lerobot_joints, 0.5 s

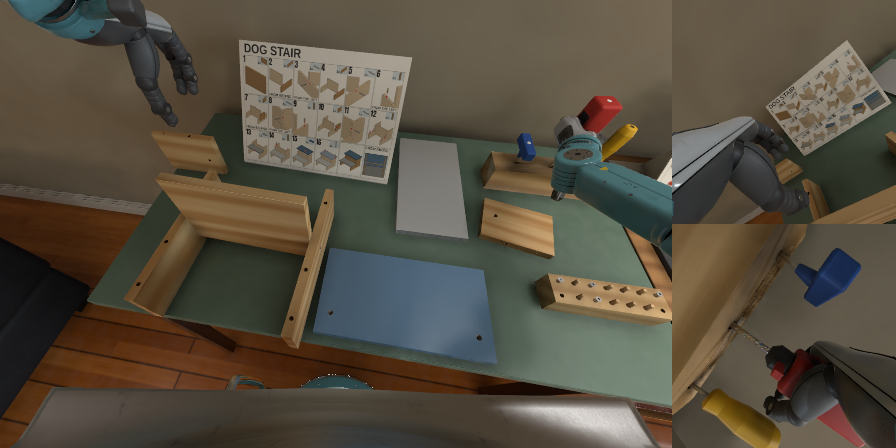R joints 62 48 -73 57 -31 -43 33, 671 -587 966, 33 -94 -12, 94 33 6, 0, tips 21 29 123, 20 38 106, 6 31 86. L joints 81 49 -46 119 61 -102 53, 494 230 1143, 1 -1 -100, -100 1 -1, 58, tips 15 -10 124, 21 -83 125, 4 -83 125. Torso joints 323. Base. Camera 134 1 1366, 56 1 -83, 2 -100 0
{"right_j1.pos": 61.9, "right_j2.pos": 48.2, "right_j3.pos": -73.3, "right_j4.pos": 56.7, "right_j5.pos": -31.0, "right_j6.pos": -43.5, "right_j7.pos": 32.9, "right_grip.pos": 0, "right_thumb_x.pos": 20.7, "right_thumb_y.pos": 29.0, "right_thumb_z.pos": 122.8, "right_index_x.pos": 20.3, "right_index_y.pos": 37.6, "right_index_z.pos": 106.5, "right_middle_x.pos": 5.6, "right_middle_y.pos": 31.3, "right_middle_z.pos": 86.3, "left_j1.pos": 80.9, "left_j2.pos": 48.9, "left_j3.pos": -46.4, "left_j4.pos": 118.8, "left_j5.pos": 61.4, "left_j6.pos": -102.4, "left_j7.pos": 53.3, "left_grip.pos": 61, "left_thumb_x.pos": 15.2, "left_thumb_y.pos": -9.6, "left_thumb_z.pos": 124.0, "left_index_x.pos": 21.0, "left_index_y.pos": -82.8, "left_index_z.pos": 125.2, "left_middle_x.pos": 3.6, "left_middle_y.pos": -83.2, "left_middle_z.pos": 124.9, "t1.pos": 323.0, "forward.pos": 0.0, "left.pos": 0.0, "turn_left.pos": 0.0}

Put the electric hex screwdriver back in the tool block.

{"right_j1.pos": 60.2, "right_j2.pos": 45.2, "right_j3.pos": -73.1, "right_j4.pos": 51.2, "right_j5.pos": -35.4, "right_j6.pos": -42.0, "right_j7.pos": 37.9, "right_grip.pos": 0, "right_thumb_x.pos": 23.7, "right_thumb_y.pos": 47.9, "right_thumb_z.pos": 119.1, "right_index_x.pos": 20.3, "right_index_y.pos": 31.9, "right_index_z.pos": 102.8, "right_middle_x.pos": 6.0, "right_middle_y.pos": 25.9, "right_middle_z.pos": 73.0, "left_j1.pos": 80.9, "left_j2.pos": 49.0, "left_j3.pos": -46.4, "left_j4.pos": 118.9, "left_j5.pos": 61.4, "left_j6.pos": -102.4, "left_j7.pos": 53.3, "left_grip.pos": 61, "left_thumb_x.pos": 15.3, "left_thumb_y.pos": -9.8, "left_thumb_z.pos": 124.0, "left_index_x.pos": 21.6, "left_index_y.pos": -82.8, "left_index_z.pos": 125.1, "left_middle_x.pos": 3.6, "left_middle_y.pos": -83.2, "left_middle_z.pos": 124.8, "t1.pos": 323.1, "forward.pos": 0.0, "left.pos": 0.0, "turn_left.pos": 0.0}
